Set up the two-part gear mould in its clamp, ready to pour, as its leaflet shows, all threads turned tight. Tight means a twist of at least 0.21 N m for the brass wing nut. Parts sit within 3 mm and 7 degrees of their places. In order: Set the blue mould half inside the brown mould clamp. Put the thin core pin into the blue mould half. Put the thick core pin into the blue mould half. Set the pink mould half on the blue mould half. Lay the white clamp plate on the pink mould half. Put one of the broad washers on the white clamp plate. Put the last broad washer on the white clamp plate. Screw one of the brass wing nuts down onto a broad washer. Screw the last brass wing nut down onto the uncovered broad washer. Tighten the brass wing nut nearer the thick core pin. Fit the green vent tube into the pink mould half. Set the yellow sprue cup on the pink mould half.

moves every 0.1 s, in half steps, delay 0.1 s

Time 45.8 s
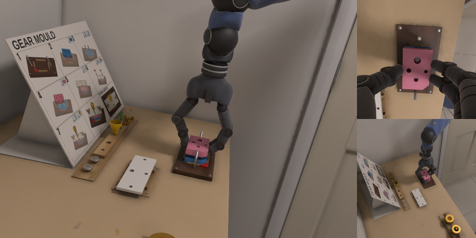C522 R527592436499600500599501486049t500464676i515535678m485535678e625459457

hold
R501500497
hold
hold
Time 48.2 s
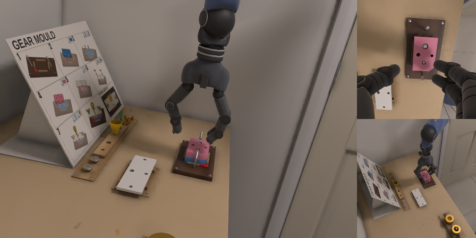C522 R521582429499600500599501486063t500457677i515542678m485542678e621454455

R412514421
R414522420500500500500
R418530427
R428538435
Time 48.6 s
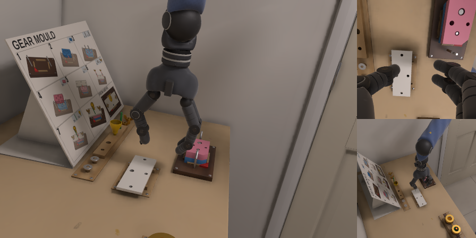C522 R502586413500600500599500486063t500457677i515542678m485542678e599455448

R452542455
R474538474
R491522489
hold
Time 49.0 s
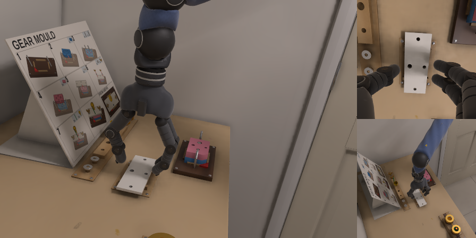C522 R493594405500600500599500486063t500457677i515542678m485542678e586462442

hold
hold
R502504499e496502498
R502512499
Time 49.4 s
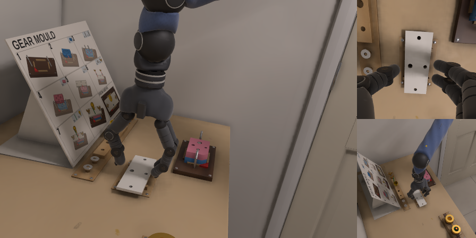C522 R493595405500600500599500486063t500457677i515542678m485542678e585463442

R502518499
R502522499
R502514499500502500500
hold
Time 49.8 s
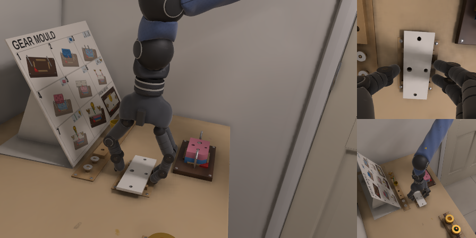C522 R493599405500600500599500486063t500457677i515542678m485542678e584464441

R501498497500500500500
hold
Rt500504500i500496500m500496500
Rt500505500i500495500
Rt500505500i500495500m500495500
Rt500505500i500495500m500495500
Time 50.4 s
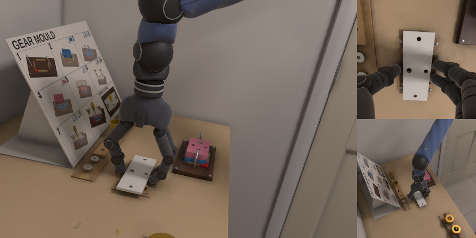C522 R493600405500600500599500485058t500460677i515539678m485539678e584465441

Rt500505500i500495500m500495500
R501496497t500501500i500495500m500500501
Rt500503499i500498499m500498500
Rt500507498i500495499m500495499
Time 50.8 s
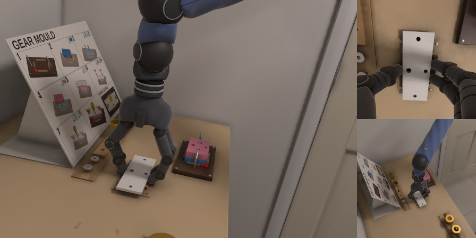C522 R493600405500600500599500485051t500462677i515536679m485536678e584465441

R501496497t500511497i500493498m500493498
R502486499
R506474501t500510498i500492498m500493498
R522464515
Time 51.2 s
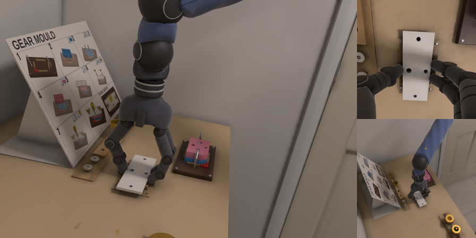C522 R493599405500600500599500485050t500464676i515535678m485536678e585464441

R540456531m500493499
R562448550
R578444564e589466537
R587442570
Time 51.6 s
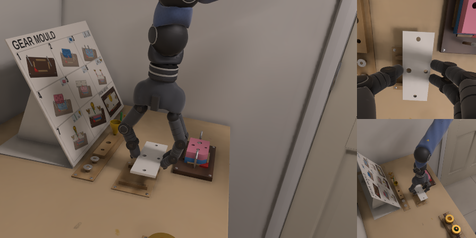C522 R501591412500600500599500485050t500464676i515535678m485536678e595459446

R588444572
R588458572
R583476568e591494526
R561508549e559504517
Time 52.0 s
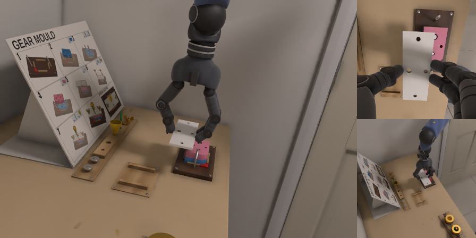C522 R519580428499600500599501485049t500464676i515535678m485536678e618453454

R532530527
R510532508
R502516499
R501504497
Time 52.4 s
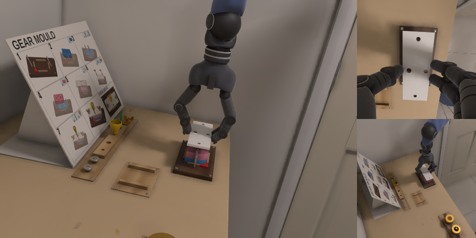C522 R527584436500600500599500485049t500464676i515535678m485536678e626455457

R502500496
hold
hold
hold
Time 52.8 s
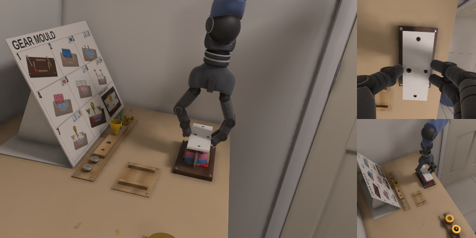C522 R528585436500600500599500485049t500464676i515535678m485536678e626456457

R499502498
R501508497500502500500
R502510499
R502510499
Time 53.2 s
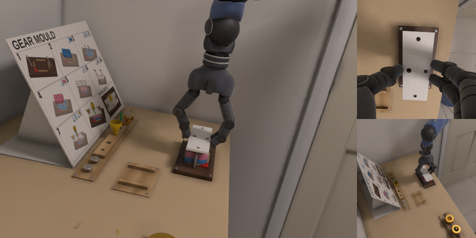C522 R528587436500600500599500485049t500464676i515535678m485536678e625456457

R501510497
R501512497
R501512497
R501512497
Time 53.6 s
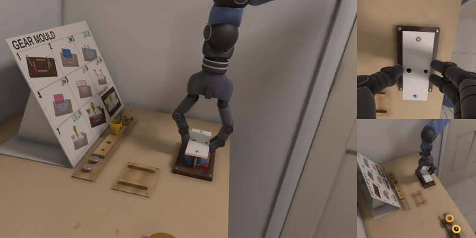C522 R528590436500600500599500484049t500464676i515535678m485536678e625458457

hold
hold
hold
Rt500507500i500495500m500496500
Rt500492505i500509504m500510504
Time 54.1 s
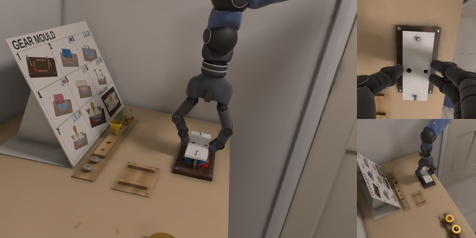C522 R528592436500600500599500484049t500464676i515535678m485536678e624459457

R501498497t500468506i500529505m500532505
Rt500451501i500541503m500538503
Rt500456496i500540497m500541496
Rt500476495m500526495
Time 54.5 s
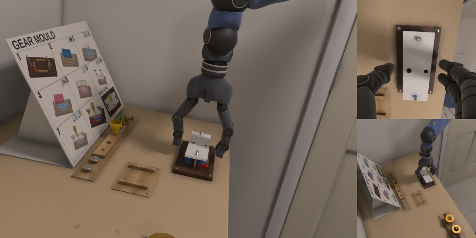C522 R528592436500600500599500484105t500435683i515561684m485563684e624459457

Rt500489496i500516495m500516495
Rt500494498m500507498
hold
R501488497t500508500i500492500m500491500
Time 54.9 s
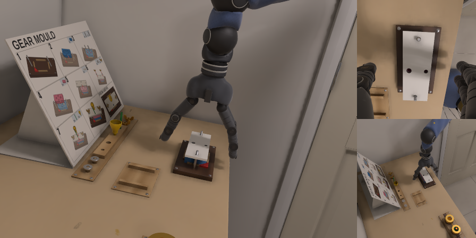C522 R528592436500600500599500485153t500409677i515589678m485589678e624459457

R502472496t500513500i500488500m500488500
R499462496i500488500m500489500
R494462494500502500500t500509499i500489499m500489499
R477466487500510500500t500507500i500489500m500489500
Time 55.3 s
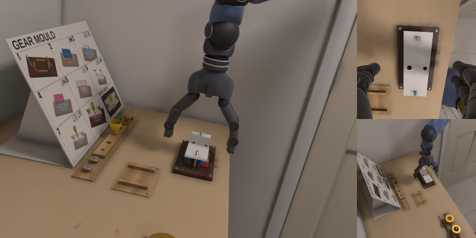C522 R528588436500600500599500485137t500419677i515578678m485579678e626457457

R452472474500520500500t500507500i500488500m500489500e452488486
R427482462502530499500t500506500i500488500m500488500
R409490452502538499500t500507500i500488500m500488500
R398500447500544500500t500508500i500488500m500488500
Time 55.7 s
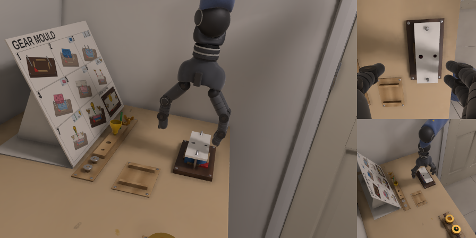C522 R518582431500600500596500471114t500428677i515564678m485565678e617455454

R394504448500546500500t500509500i500488500m500488500
R396506446501546502500t500509500i500488497m500488499e395522456
R394504445501544502500t500509499i500488491m500488493
R396506444501544502500t500509499i500487485m500488487
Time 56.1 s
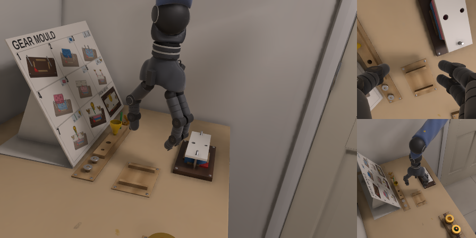C522 R496584420501600500581499441089t500438677i515549677m485550678e595458446

R396510446501544502500t500510500i500488486m500488484
R401522450501542502500t500511497i500489491m500489489
R411536455501538502500t500512491i500490496m500489494
R436548465501528502500t500512486i500491499m500490499
